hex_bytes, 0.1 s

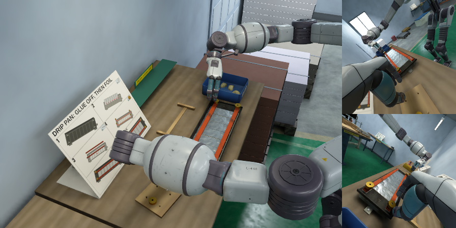R 194 876 1200, -6 96 -27, -22 -28 -93, 35, tips 22 31 153, 29 85 155, 6 86 155. L -32 855 725, 4 100 6, -61 7 -79, 32, tips 21 -31 153, 30 -84 155, 6 -84 154. Base. Camera 962, 0 64 77, 100 0 0

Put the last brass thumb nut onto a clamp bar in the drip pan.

800800800800800800B498008008008008008008008008007F08E48757D17FB814BB1800800800800800800800800800800800800
